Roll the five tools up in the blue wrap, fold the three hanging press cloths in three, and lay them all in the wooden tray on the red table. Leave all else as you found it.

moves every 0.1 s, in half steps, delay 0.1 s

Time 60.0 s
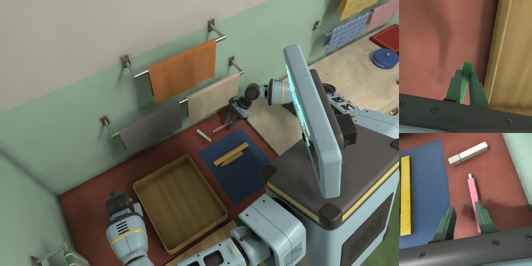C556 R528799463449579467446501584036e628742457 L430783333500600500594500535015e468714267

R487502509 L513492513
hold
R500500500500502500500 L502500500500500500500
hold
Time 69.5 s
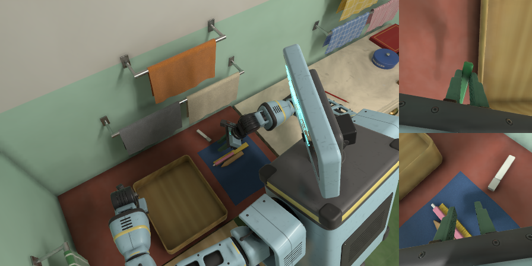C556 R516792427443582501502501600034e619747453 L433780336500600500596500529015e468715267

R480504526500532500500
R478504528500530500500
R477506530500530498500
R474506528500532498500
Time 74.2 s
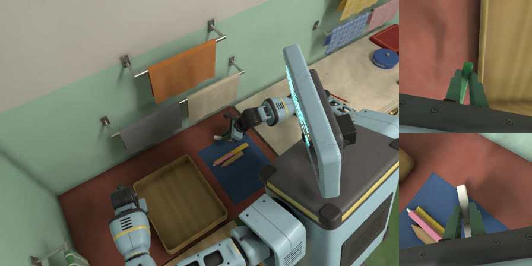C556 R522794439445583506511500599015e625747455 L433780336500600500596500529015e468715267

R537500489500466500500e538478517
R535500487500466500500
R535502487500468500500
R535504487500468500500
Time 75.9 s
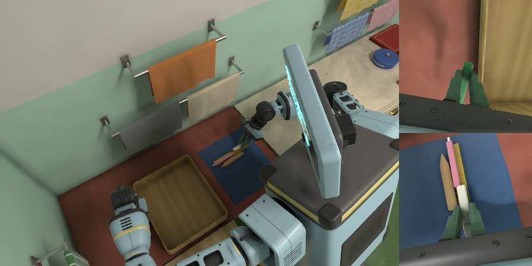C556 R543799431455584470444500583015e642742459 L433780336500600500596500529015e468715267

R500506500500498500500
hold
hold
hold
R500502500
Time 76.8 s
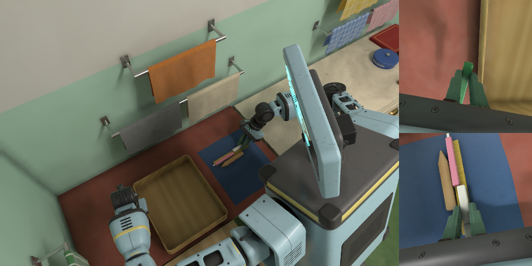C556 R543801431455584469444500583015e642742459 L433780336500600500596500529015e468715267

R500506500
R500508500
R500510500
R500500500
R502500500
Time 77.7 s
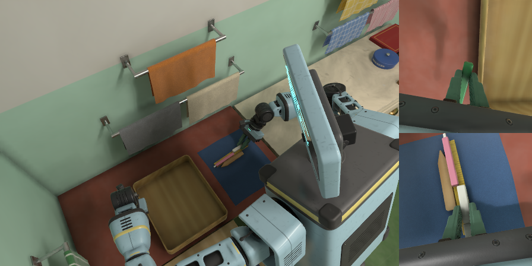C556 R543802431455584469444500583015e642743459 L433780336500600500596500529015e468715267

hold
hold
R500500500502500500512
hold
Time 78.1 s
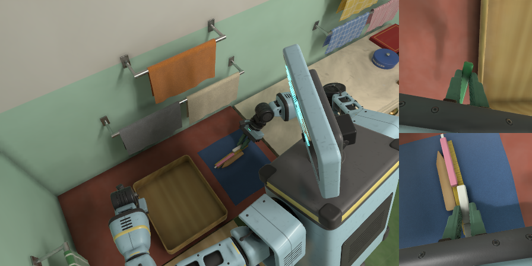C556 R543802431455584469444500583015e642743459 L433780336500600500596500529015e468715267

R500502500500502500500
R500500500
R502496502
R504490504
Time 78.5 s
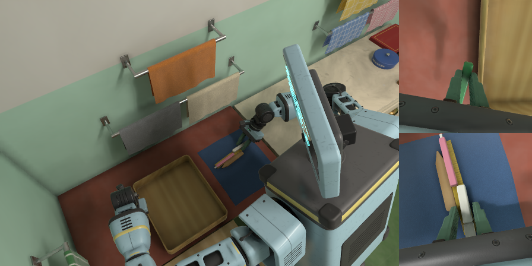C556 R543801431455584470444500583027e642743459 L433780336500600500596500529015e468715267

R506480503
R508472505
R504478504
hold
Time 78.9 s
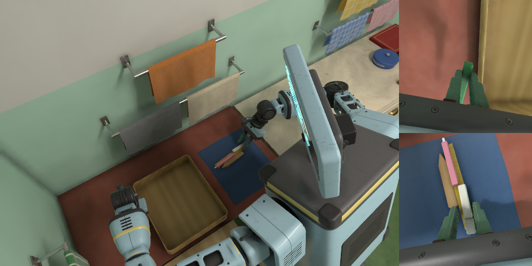C556 R544797432455584470444500583027e644740460 L433780336500600500596500529015e468715267

R500500500
hold
R500500500500500500503 L502500502500502500500
R502498502 L519500514500508500500
R504498504502500498500 L539500531500516500500
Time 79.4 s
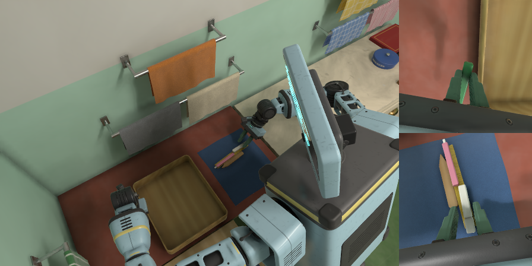C556 R544797432455584470444500583030e644740460 L434780337500600500596500528015e468715268

R509496507504500496500 L556500549500526500500
R509494511503500494500 L569500560500532500500
R511494513503502494500 L576500564500534500500
R511492513503502494503 L578500564500532500500
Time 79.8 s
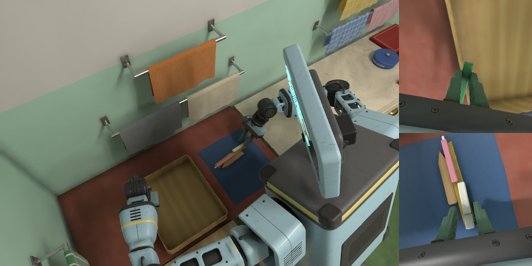C556 R546795434458586472445500583030e645739460 L447780348500600500600500508015e465717274

R513492515505502494500 L578502562500532500500
R513494515505500494500 L576502562500532498500e485510556
R514496517505500492500 L576500562500530498500
R512494519505502492503 L576500562500530500500
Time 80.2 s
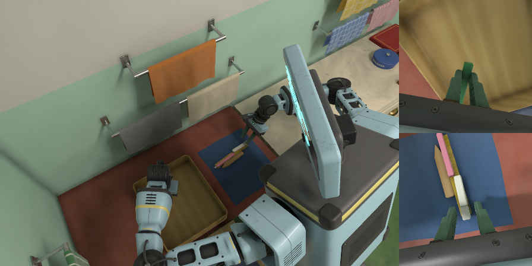C556 R549794437462589476445500584033e645736461 L464780362500600500599500483015e462720286

R514494519505502492500 L575502560500528500500
R516492519505500492500 L575500560500528500500
R516494519505500492500 L573500560500526500500
R516494521505500492503 L573502560500526500500e499510582
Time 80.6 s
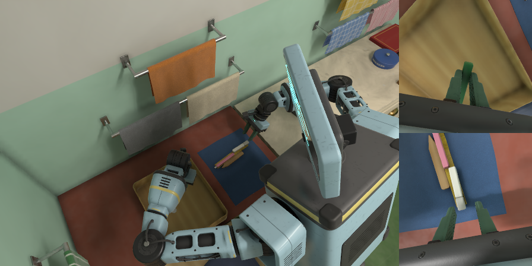C556 R552792441468592480446500584036e645733462 L481780375500600500593500462015e461724302

R516494523505500490500 L575500560500526498500
R518494523507500489500 L575498560500524498500
R516494523507500491500 L573500558502522500500
R518496523505500490500e500482504 L573502556502522500500
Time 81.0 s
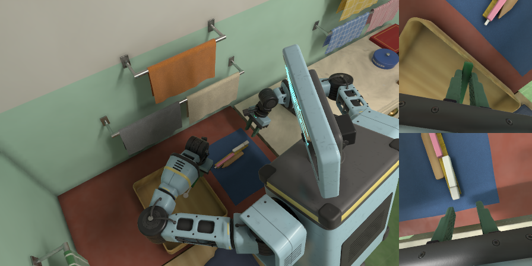C556 R555791446474595483446500584039e646732462 L496780386500600500585500447015e462726317

R518494525507500489500 L573506558500522500500
R518494527507500489500 L573510558500520500500
R520496526507500487500 L573520556500520500500
R521494528509500487500 L571526556502520500500
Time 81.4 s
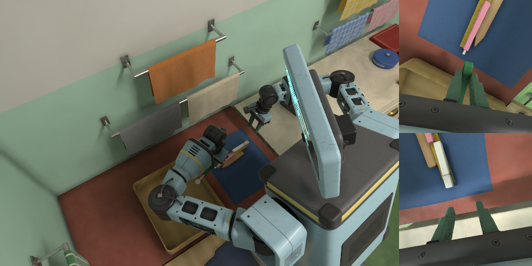C556 R559790451481597488446500584039e646728463 L513782399500600500575500434015e468729335

R521496532509500487500 L571536554502518500500
R521496534509500487500 L571542554500518500500
R523494534509500487500 L571544554500518500500
R523496534509500485500 L569544550502516500500
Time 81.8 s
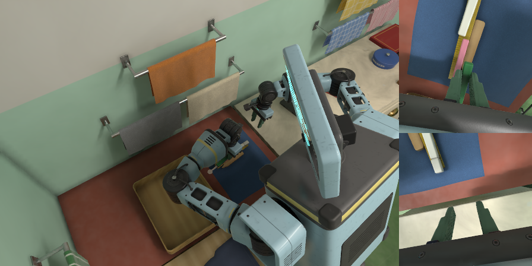C556 R564789458491599494446500584039e645726464 L529789411500600500564500423015e479734352

R519496529507500487500 L556536539502512500500
R512496519505500492500 L536526527500508500500
L517512515
hold
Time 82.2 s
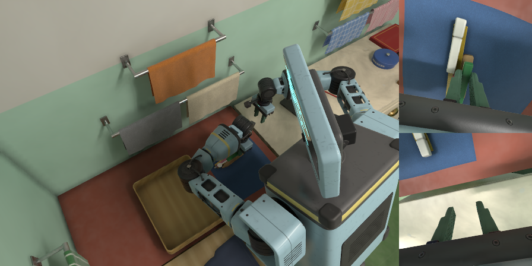C556 R568788464500600500447500585039e644724464 L541798420500600500556500417015e490738362

R500500500
hold
hold
L500508498
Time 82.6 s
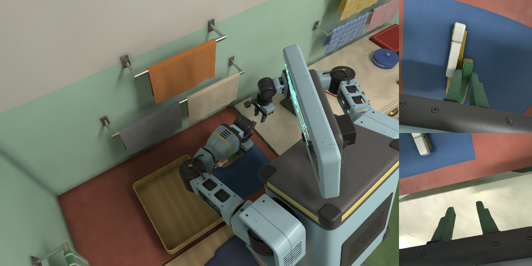C556 R568788464500600500447500584039e644724464 L542798420500600500557500418015e490738362

L502514498500498500500
L502516498500496498500
L502516498500496498500
hold
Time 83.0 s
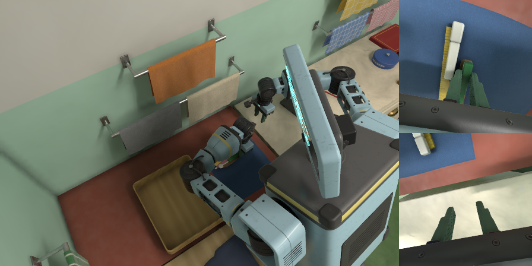C556 R568788464500600500447500585039e644724464 L542801420501600500558499419015e490740362

hold
hold
L500500500
hold
hold
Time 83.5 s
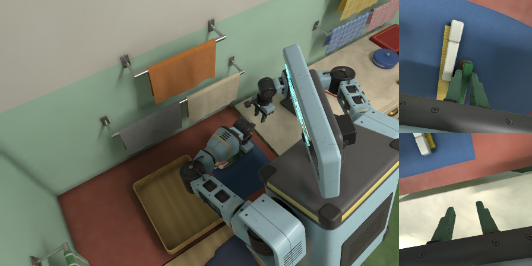C556 R568788464500600500447500585039e644724464 L542801420501600500558500419015e490740361

L500504500500498502500
L500506500
L500506500
L500500500
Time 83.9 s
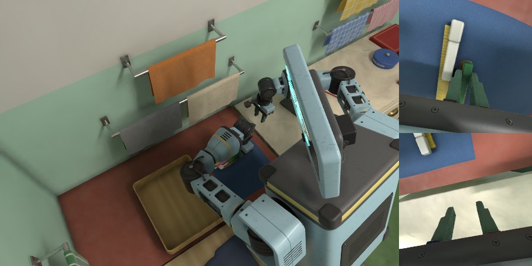C556 R568788464500600500447500585039e644724464 L542802420500600500559500419015e491740362

L500500500
hold
hold
hold
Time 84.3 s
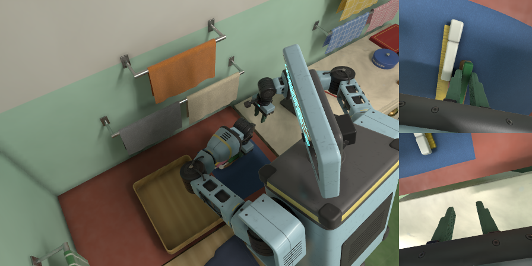C556 R568788464500600500447500585039e644724464 L542802420500600500559500419015e491740362

hold
L500500500500500500510
L500500500500500500507
hold
hold
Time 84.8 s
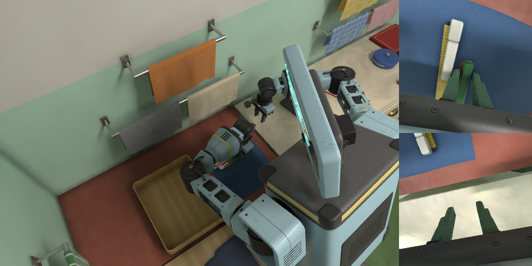C556 R568788464500600500447500585039e644724464 L542802420500600500559500419022e490740362

L500496500
L500490500
L500480500
L498468500500502500504
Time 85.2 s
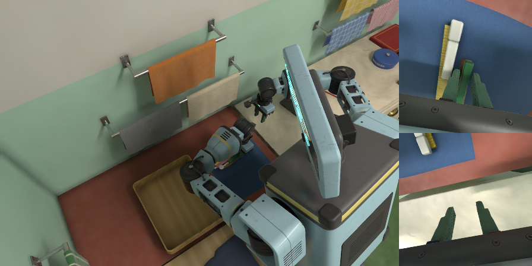C556 R568788464500600500447500585039e644724464 L542799420500600500559500419022e490739362

L494460501
L490460499
L490474499
L496492500
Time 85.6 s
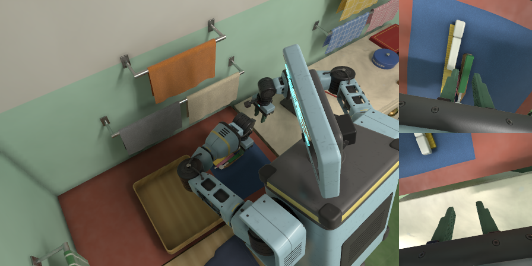C556 R568788464500600500447500585039e644724464 L540792420500600500558500419026e488736362

hold
hold
hold
hold
R487500493 L482500502
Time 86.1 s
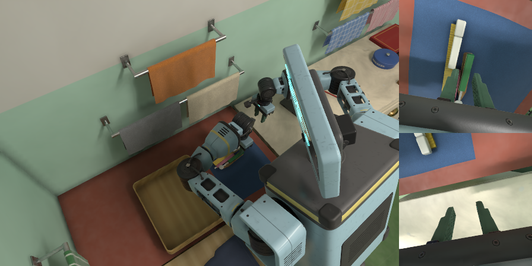C556 R568788464500600500447500585039e644724464 L540792420500600500559500419026e488735362

R473502486 L462500503500502500503
R458504480 L442502507500504498500
R450506474500500500497 L434502508500506498500
R450508474 L432502508500506500500
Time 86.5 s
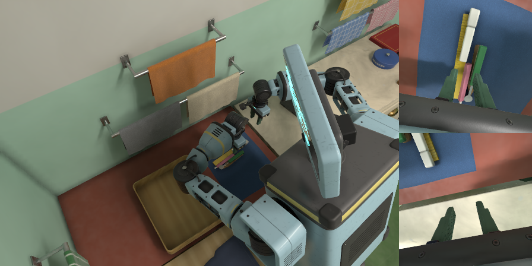C556 R560789460500600500447500584036e636726464 L529792421500600500556500417029e484734358

R454510474 L437504510500504500504
R456512476 L443504509500502500500
R458516480 L445506509502502500500
R460518479 L449508510
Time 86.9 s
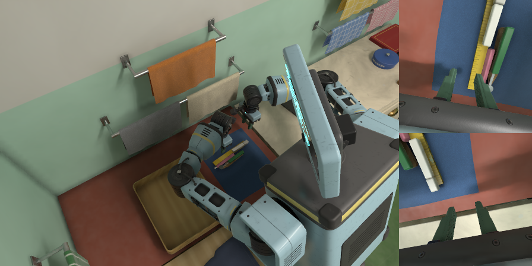C556 R551791456500600500446500584036e628728462 L517793423500600500554500416033e481733355

R462522479500500500497e461506489 L453512510500502500500
R466532483500500500497 L459526510
R471540484 L463540509
R479540486 L471540509
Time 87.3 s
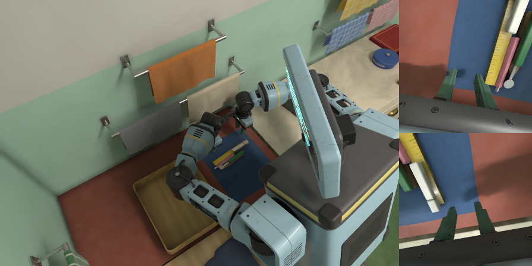C556 R543797452500600500447500585033e619730460 L507797425501600500553499415033e479733353

R485528493 L483530508
R494514497 L492516503
R498504498
L500500500
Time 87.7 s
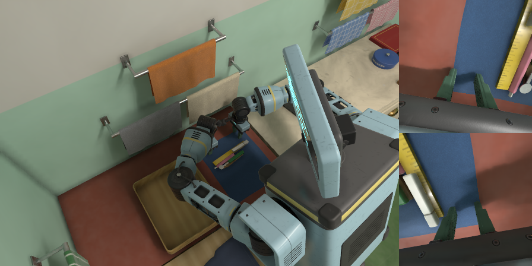C556 R541802450500600500447500585033e615734457 L503803427501600500553500415033e481736353

R500500500
hold
R500502500 L500502500
R500506500 L502504500
R500508500 L502508498
R500510500500502502500 L502508498500500502500
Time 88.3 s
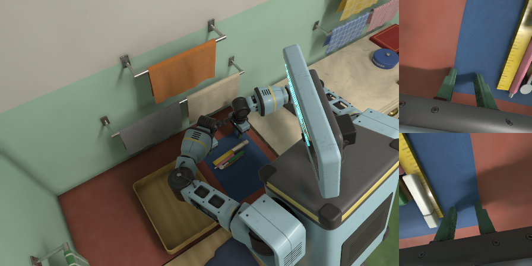C556 R540803450500600500447500585033e615734457 L504803427500600500553500415033e481737353

R498508500 L502508498
R500506500
R500502500
L500502500
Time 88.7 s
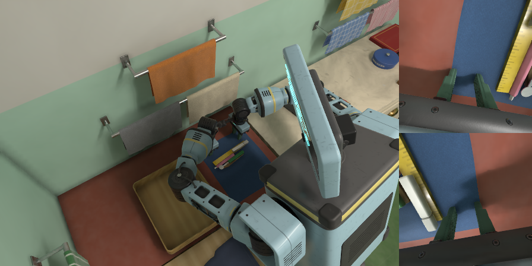C556 R540805450499600500447500585033e615735457 L504805426500600500553500415033e481737353

hold
hold
hold
hold
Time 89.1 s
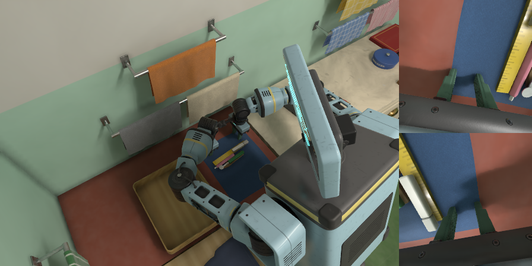C556 R540805450499600500447500585033e615735457 L504805426500600500553500415033e481737353

hold
R500504500 L500502500
R500506500 L500504500
R500508500 L500506500
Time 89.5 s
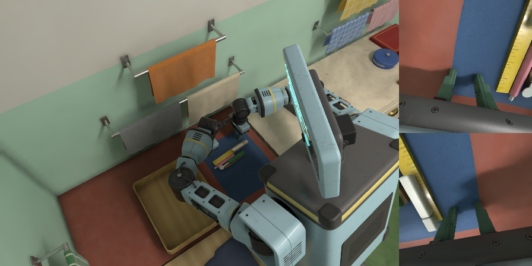C556 R540805450499600500447500585033e615735457 L504805426500600500553500415033e481737353

L500508500
hold
R500508500500500498496 L500508500498500500496
R502508498 L502508498
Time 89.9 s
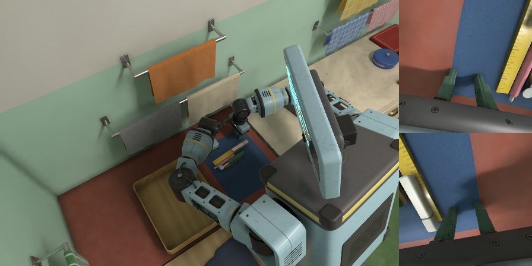C556 R540805450499600500447499585032e615735457 L504805426499600501553501415032e481737353

R504508496500500500495 L502508496498500498495
R504508496 L503508494
R504508496498500498496 L503508492500500500496
R505508494 L503506492
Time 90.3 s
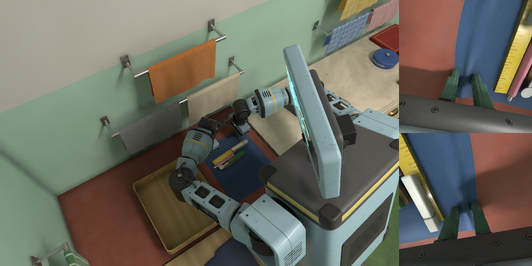C556 R540805450499600501447499585020e615735457 L504805426499600501553501415020e481737352

R505508494498500498495 L503506494498500498495
R505508494 L503508494
R505508494500500500496 L503508494498500500496
R505508494 L503508494
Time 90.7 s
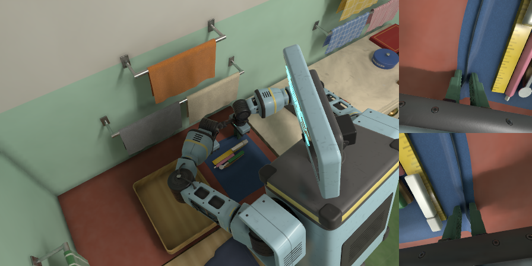C556 R541805449499600500447499585011e616735457 L505805425500600501553501415012e480737352

R505506494498500498494 L503508492498500498494
R505508494498500498494 L503508490498500498494
R505508494 L503506492
L503508494
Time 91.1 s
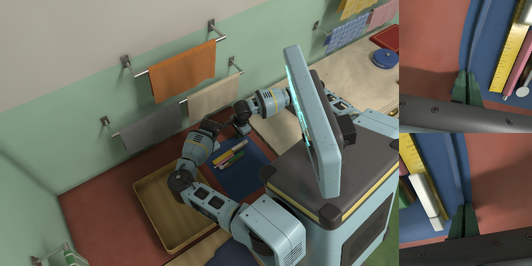C556 R542805448499600500447499585002e616735457 L506805424500600501553501415003e480737351

L502508496498500500495
hold
hold
hold
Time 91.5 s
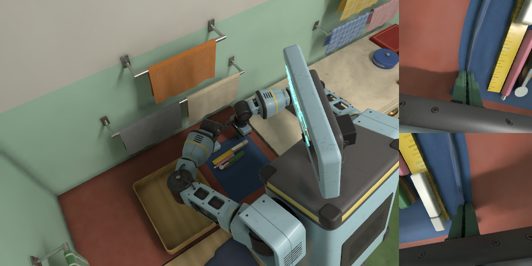C556 R542805447499600500447499585002e617736457 L506805424499600500553501415002e480737351

hold
hold
hold
hold
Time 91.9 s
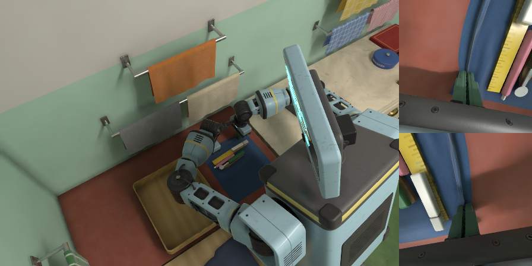C556 R542805447499600500447499585002e617736457 L506805424499600500553501415002e480737351

hold
hold
R504502498 L502500496
R504494498 L502494496498500498500
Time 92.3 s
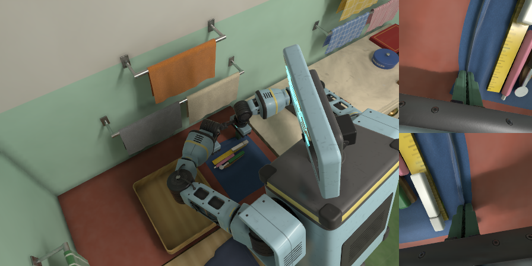C556 R542805447499600500447499585002e617736457 L506805423499600500553500415002e480737351

R504486498500498498500 L502484496
R504478498 L502476496500500498500
R504476496498500498500 L503474494
R503476494 L505474494
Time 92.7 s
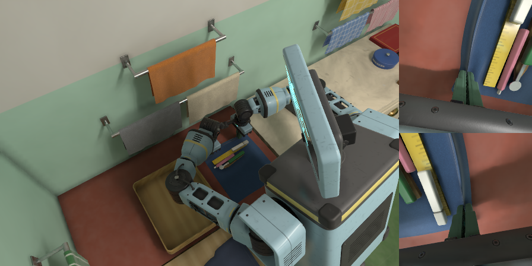C556 R543801446500600500447501585002e617734458 L507800422500600500553500415002e478736350

R505478492 L505476492
R507480489 L505478488
R509480487 L509478487
R509482487 L511480487
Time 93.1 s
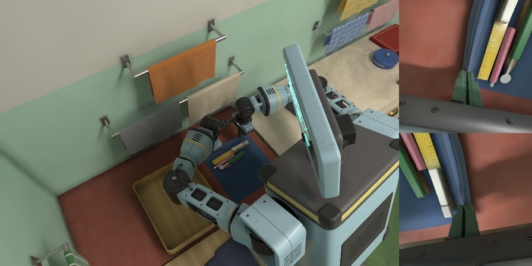C556 R544796444501600499447501585002e618732459 L508795420501600500554500416002e476733349

R509484485502500500500 L509482485
R509484485502500502500 L509484483502500502500
R511486483504500502500 L510484481504500502500
R513488483504500504500 L512488481504500504500
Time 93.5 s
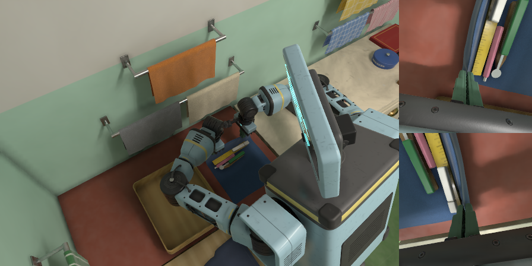C556 R546792441500600502447498585002e620730460 L510791416500600502553502415002e474732346

R509492485504500504500 L511492485
R505494490 L509494489502500502500
R503498494
L500500498
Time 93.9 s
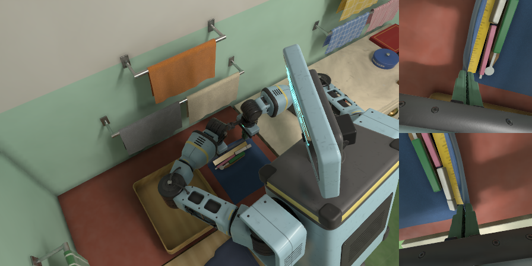C556 R548791438498600504447496585002e621730460 L512790414498600504553504416002e473731345

R500502500500500500500
hold
R500500500
hold
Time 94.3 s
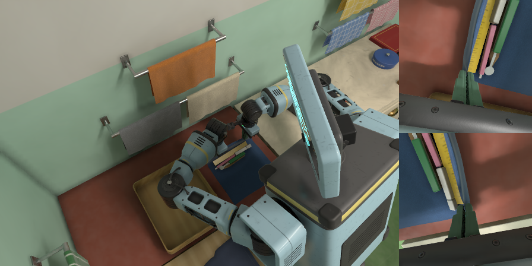C556 R548791438498600504447496585002e621730460 L512790414498600504553504416002e473731345

hold
hold
hold
R502500500
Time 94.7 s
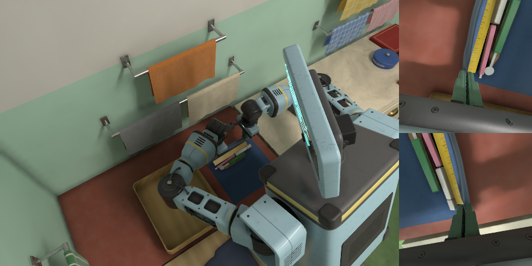C556 R548791438498600504447496585002e621730460 L512790414498600504553504416002e473732345

R504498496502500502500 L504498496502500502500
R507496489504500504500 L507496489504500504500
R511496483506500503500 L509494483506500505500
R512496479508500505500 L512494481508500505500
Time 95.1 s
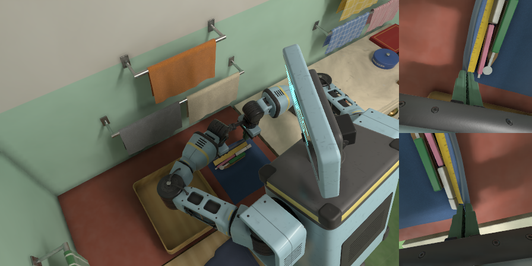C556 R549790436496600507447492584002e622730461 L513789412496600507553508416002e472731343

R512496479511500507500e504494502 L512496481508500505500
R514500479511500507500e504494502 L512500479509500507500
R514502479511500507500 L512504479511500507500
R514506479511500507500 L514508479513500507500
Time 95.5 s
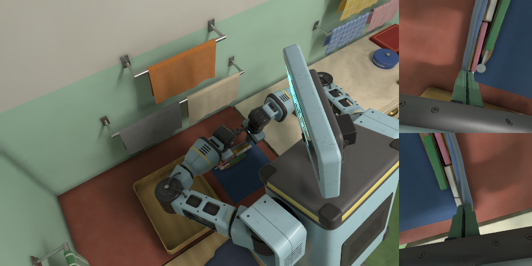C556 R552790431490598515448482583002e624729461 L516789407491599515552517417002e471732340

R512508479513500507500 L514510479513500509500
R512510481513500507500 L512510481513500509500
R513514483513500507500 L511512483511500507500
R511514483511500507500 L511516483511500507500
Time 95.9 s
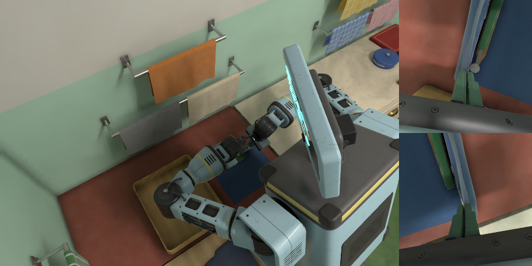C556 R555792427485596523449473581002e623731460 L519791403486596523551527419002e470734337

R509516485510500505500 L509518485511500507500
R509518487511500507500 L509520485511500507500
R507520487511500507500 L507524487511500507500
R505518492511500507500 L505524490511500507500
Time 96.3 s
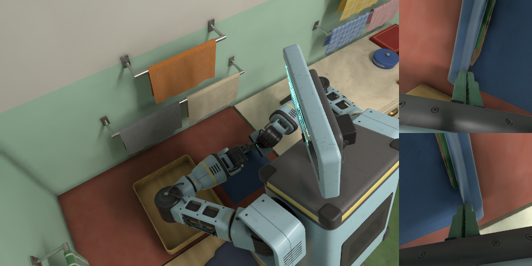C556 R557796424480593532451462578002e622735459 L521795399480593532549537422002e470738334

R503514494508500505500 L503518494508500505500
R502510496 L502512498504500504500
R502506498502500502500 L502506500502500502500
hold
